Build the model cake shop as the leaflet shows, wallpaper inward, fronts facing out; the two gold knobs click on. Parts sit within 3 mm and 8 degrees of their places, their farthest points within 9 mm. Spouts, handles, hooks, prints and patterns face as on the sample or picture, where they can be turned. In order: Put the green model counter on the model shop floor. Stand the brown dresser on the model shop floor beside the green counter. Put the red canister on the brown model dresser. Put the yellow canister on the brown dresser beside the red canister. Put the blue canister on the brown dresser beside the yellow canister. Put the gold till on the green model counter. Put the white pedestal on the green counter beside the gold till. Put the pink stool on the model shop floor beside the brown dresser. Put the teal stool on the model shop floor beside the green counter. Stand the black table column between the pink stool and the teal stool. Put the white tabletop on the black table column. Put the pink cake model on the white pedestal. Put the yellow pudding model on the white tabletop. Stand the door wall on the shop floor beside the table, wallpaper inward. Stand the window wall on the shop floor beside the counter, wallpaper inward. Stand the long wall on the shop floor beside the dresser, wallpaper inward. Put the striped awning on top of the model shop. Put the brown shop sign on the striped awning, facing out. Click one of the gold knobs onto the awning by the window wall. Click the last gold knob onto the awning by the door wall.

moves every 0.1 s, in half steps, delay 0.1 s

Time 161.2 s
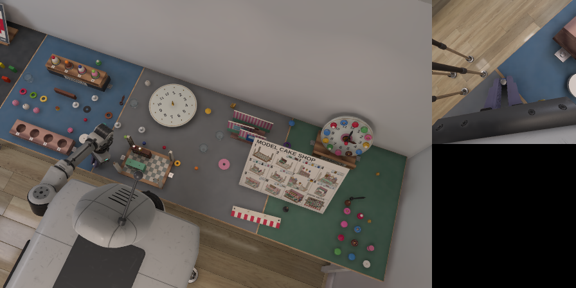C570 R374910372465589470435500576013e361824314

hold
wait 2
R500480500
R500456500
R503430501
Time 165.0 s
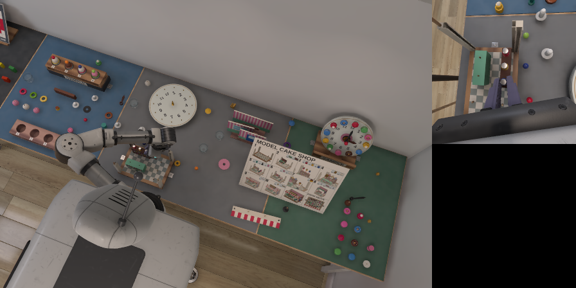C570 R434892383453588504508499600013e381809356

hold
hold
hold
hold
R500500500498500501512
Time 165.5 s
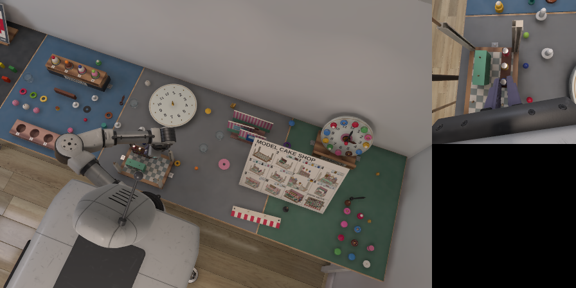C570 R434892383454588504508500600013e381809356

hold
hold
hold
hold
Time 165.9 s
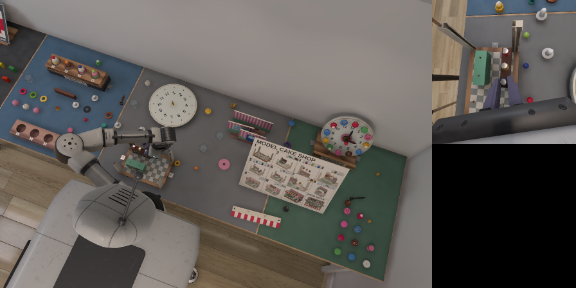C570 R434892383453588504508500600022e381809356

hold
R500494500
R500476500
R509464505501498497500
R533470520500488491500
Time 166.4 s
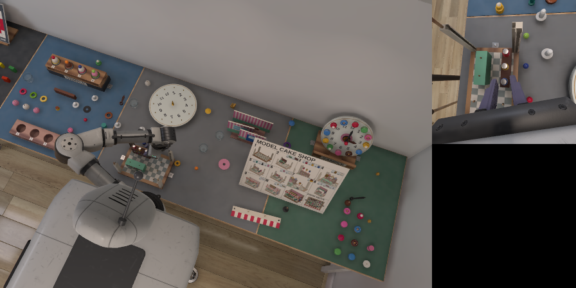C570 R434890383453588504509500600025e381808356

R562482537500476487513
R580492549500470485500e544520557
R586498552500468482500e549520557
R589500553502468481500
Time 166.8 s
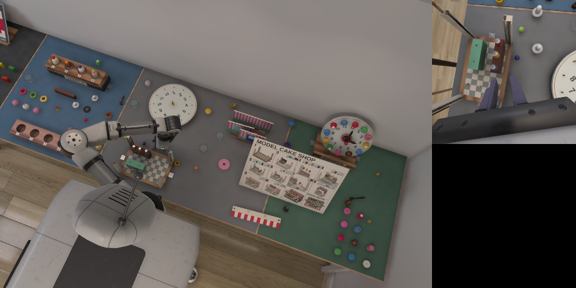C570 R445886390460592498494500600025e386810362

R590502555505468482500
R590504555505468482500
R590504555507468481500
R588504556507466481500e551520538
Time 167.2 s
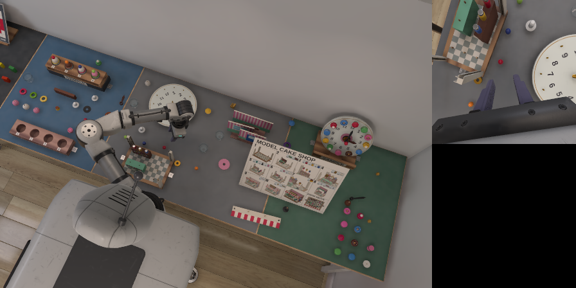C570 R464886402474596492471500596038e397815373

R589504558508466483500e555514536
R589502558510468484500
R589504558512468483500
R590504560512468483500
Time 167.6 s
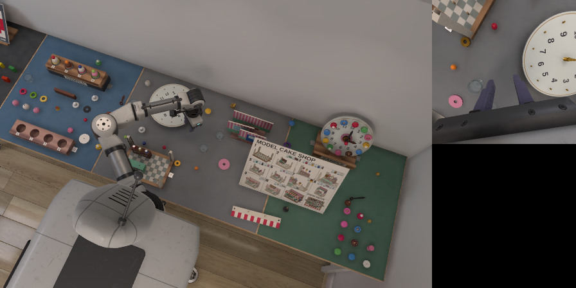C570 R482886414488599492449501586038e408819381

R588506560513468485500e562514528
R588508560514468487500e559508523
R588508560514466487500e563510521
R586508561516466488500e564514519
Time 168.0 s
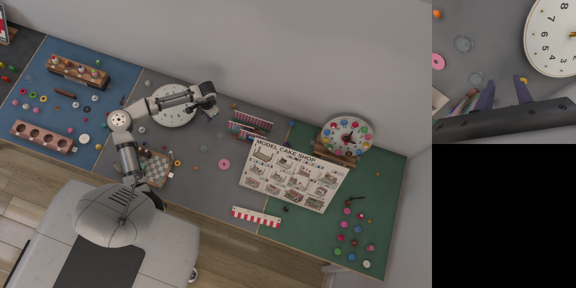C570 R501887426500600499430501572038e421823387

R586508561516468488500e568512517
R586514561517468490500e573510514
R581520559517470490500
R570532551516474492500
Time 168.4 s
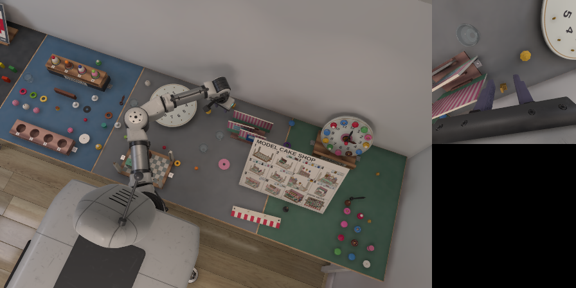C570 R519889439507599510415501553038e436826391

R552538540513480494500
R529540524507488497500
R509534509
R501520502
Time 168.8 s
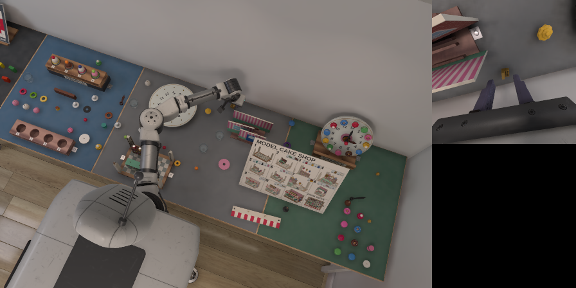C570 R531897447509598518408501539038e448831392

hold
hold
R500502504500504500500
R499506507501510502500
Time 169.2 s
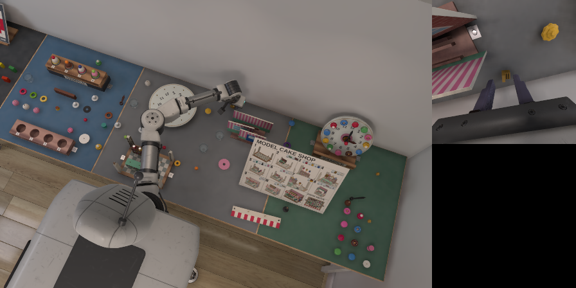C570 R531899447509598519408501539038e448832392

R500512509501516502500e504502500
R502516510500518500500e507504501
R503524512500516500500
R503532512502510499500
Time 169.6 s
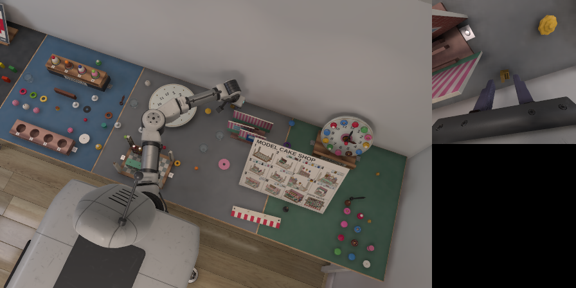C570 R531901449511598518412501548038e449833392

R504532509502506499500
R503528505
R502522504
R502516504
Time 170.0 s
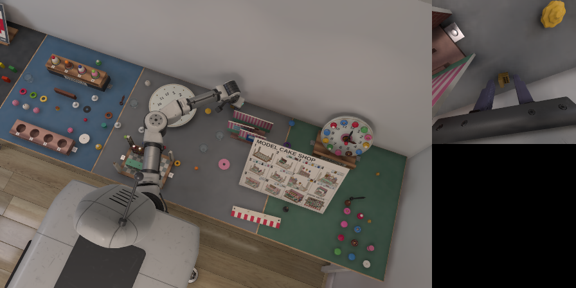C570 R532908451512598518415501553038e451837392

hold
R500502500
R500500500500500500478
hold
hold
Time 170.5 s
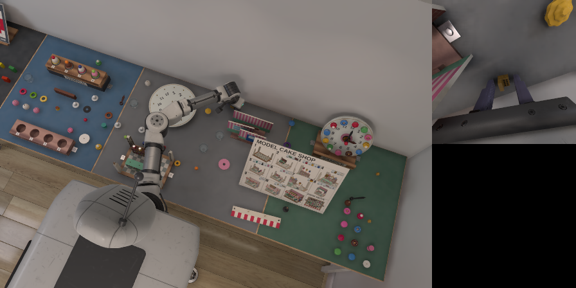C570 R532910451512598518415501553038e451838392

hold
hold
hold
hold
